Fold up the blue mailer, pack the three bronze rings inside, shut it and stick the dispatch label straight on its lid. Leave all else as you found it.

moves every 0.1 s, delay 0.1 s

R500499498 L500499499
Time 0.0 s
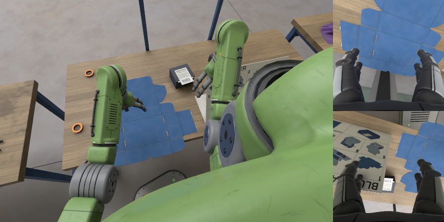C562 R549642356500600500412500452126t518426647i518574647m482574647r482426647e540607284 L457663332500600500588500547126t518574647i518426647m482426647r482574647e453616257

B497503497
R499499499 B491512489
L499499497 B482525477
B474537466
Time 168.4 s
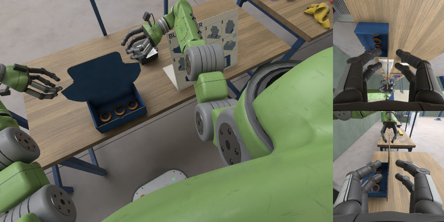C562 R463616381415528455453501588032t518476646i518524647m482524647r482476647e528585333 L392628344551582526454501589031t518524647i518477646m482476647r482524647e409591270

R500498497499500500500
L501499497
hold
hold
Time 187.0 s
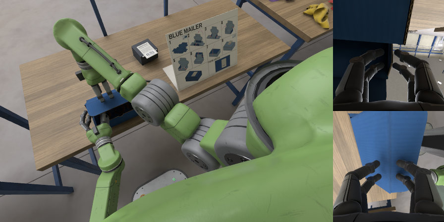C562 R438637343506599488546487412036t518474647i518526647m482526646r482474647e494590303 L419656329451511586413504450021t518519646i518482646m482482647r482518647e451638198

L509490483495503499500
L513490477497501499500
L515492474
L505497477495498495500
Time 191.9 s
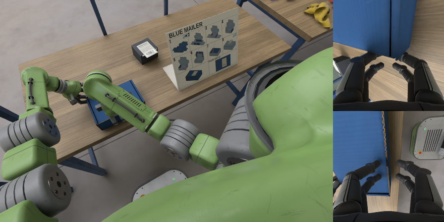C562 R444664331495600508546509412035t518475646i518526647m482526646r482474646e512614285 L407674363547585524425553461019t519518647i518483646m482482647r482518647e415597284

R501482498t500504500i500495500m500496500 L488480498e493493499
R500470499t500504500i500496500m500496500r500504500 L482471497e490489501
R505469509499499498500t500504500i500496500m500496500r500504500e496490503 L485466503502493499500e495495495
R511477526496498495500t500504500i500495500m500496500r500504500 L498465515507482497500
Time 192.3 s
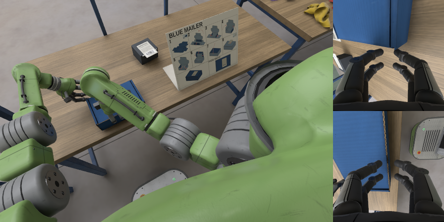C562 R445656331496600508546509412023t518480646i518520646m482521646r482480646e511611286 L400666363547585525425553461022t519519647i518481647m482481647r482519647e412595283

R516485541493497492500t500504500i500496500m500496500r500504500 L512469522510473495500
R521487544493496492500t500504500i500496500m500496500r500504500 L526477519511470495500e533542468
R525486542495496494500t500504500i500495500m500496500r500504500 L539489510509468496500e543550461
R528486539496496496500t500504500m500496500r500504500 L548498500508467496500
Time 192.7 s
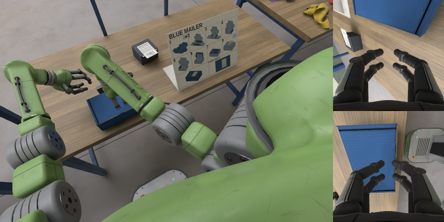C562 R452651347505600499550496414013t518485646i518515646m482516646r482484646e506603298 L406655371537578551446563444022t519519647i518481647m482481647r482519647e425611270

R532485538498496498500t500504500i500496500m500496500r500504500 L551501490508465497500
R536486539500495500500m500496500r500504500 L551504481508464498500
R541485539504495504500i500495499m500496499r500504499 L554499478511464500500
R547485538508496507500t500505498i500490497m500491497r500509497 L557489479516466501500
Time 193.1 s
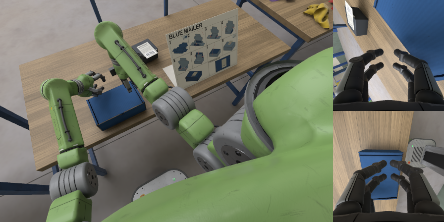C562 R465645363507600496556493417005t518490646i518510646m482511646r482489646e509600307 L425656367508571570480570432022t519519647i518481647m482481647r482519647e444626247

R554484533512496511500t500501500i500499500m500499500r500501500e535513495 L563485487521471502500
R561482527516496514500t500503499i500496499m500496499r500504499e541519483 L571490498524478501500e514510477
R564483518519496516500t500498501i500504501m500503502r500497502 L574495505527483500500
R562484510520495517500m500502501 L573498506530487499500
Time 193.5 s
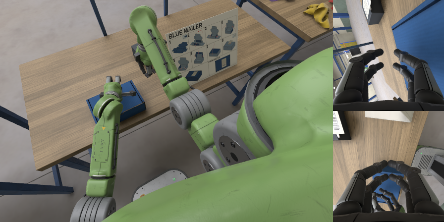C562 R487638377490598515559518422000t518492646i518506646m482507645r482493645e525607301 L449650364478548585502587451022t519519647i518481647m482481647r482519647e454630235

R561486504520494519500 L558498504527492499500
R564485503522493521500 L533498502516497499500
R562485498523495520500
R553485489520499516500
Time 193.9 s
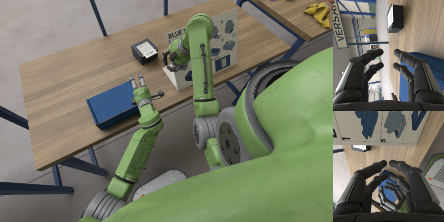C562 R513631380462583540555556438004t518490646i518509646m482510646r482490647e538619286 L468649366468523592507597479023t519519647i518481647m482481647r482519647e457634237

R545486480517502512500
R536489464514506508500
R528493444509510506500 L500499499
R515494431503514503500
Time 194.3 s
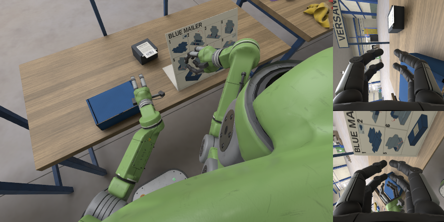C562 R529626372452566559543575450004t518490646i518509646m482510646r482490647e540633278 L468649366469523592507597479023t519519647i518481647m482481647r482519647e457634237

R502494430498515501500
R495495448497511500500
R496498476497505500500e491500482
R499501496
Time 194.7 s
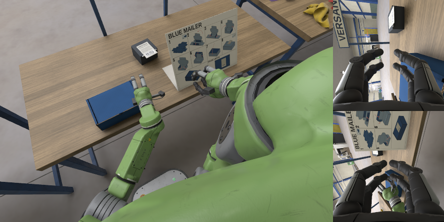C562 R533623347464563569531578445004t518490646i518510646m482510646r482490647e529634252 L468649367469522592507597479023t519519647i518481647m482481647r482519647e457634239

hold
hold
hold
R499499497
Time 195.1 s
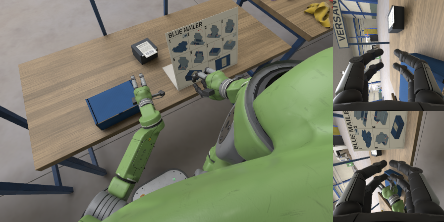C562 R532623346463564567531577443004t518490646i518510646m482510646r482490647e529633252 L468648366469523592507597478023t519519647i518481647m482481647r482519647e457634237

R498499496 L499499497
hold
R499500499
L500500499
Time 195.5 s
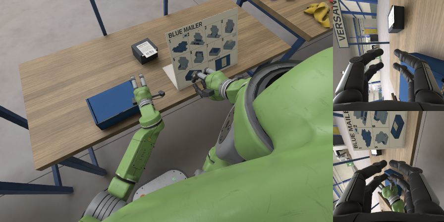C562 R532623346463564567531577444004t518490646i518510646m482510646r482490647e529633252 L468648366469523592507597479023t519519647i518481647m482481647r482519647e457634238

hold
hold
B506494500
B517485500
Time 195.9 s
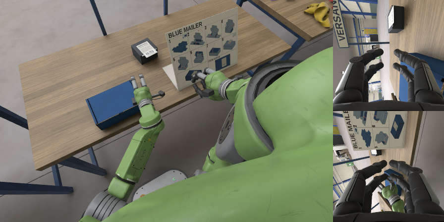C562 R532623346463564567531577443004t518490646i518510646m482510646r482490647e529633252 L468648366469523592507597479023t519519647i518481647m482481647r482519647e457634237

B530474500
B539467500
B544462500
B545461500
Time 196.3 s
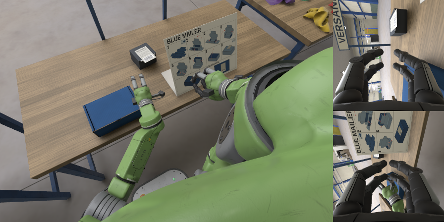C562 R532622347463564568531577444004t518490646i518510646m482510646r482490647e530633257 L468648367469522592507597479023t519519647i518481647m482481647r482519647e458634242

B543463500
B535469500
B525478500
B512489500
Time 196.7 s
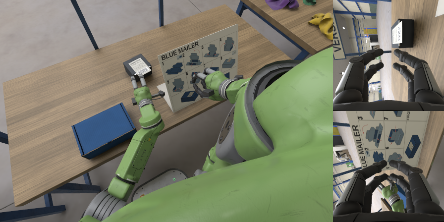C563 R532623345463565567531576443004t518490646i518510646m482510646r482490647e528633250 L467648365469523592507597478023t519519647i518481647m482481647r482519647e457634235

hold
hold
hold
hold
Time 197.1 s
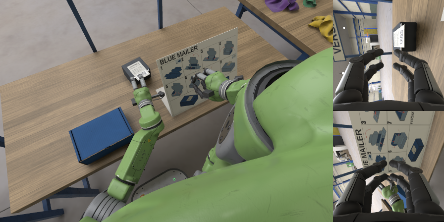C562 R532622345463564567531577444004t518490646i518510646m482510646r482490647e529633252 L468648366469522592507597479023t519519647i518481647m482481647r482519647e457634237

hold
hold
hold
hold
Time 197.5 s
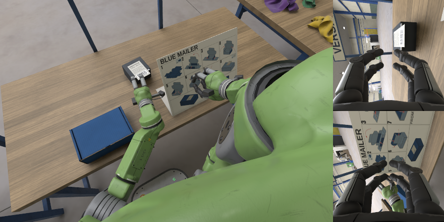C562 R532623346463564567531577443004t518490646i518510646m482510646r482490647e529633252 L468648366469523592507597478023t519519647i518481647m482481647r482519647e457634237

hold
L497519503
L495538510
L497541519
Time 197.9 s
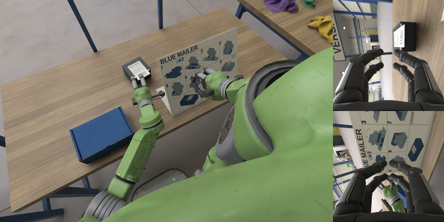C562 R532623346463564567531577444004t518490646i518510646m482510646r482490647e529633253 L467653368469523592507597478023t519519647i518481647m482481647r482519647e458635240

L502529526
L509517530
L513509530
L512503526
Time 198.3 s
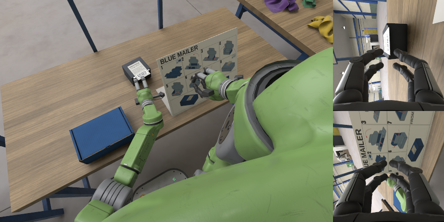C562 R532623346463564567531577443004t518490646i518510646m482510646r482490647e529633252 L469664378469522592507598479023t519519647i518481647m482481647r482519647e462633252

L507501520
L501500514
L498500509
L498500504
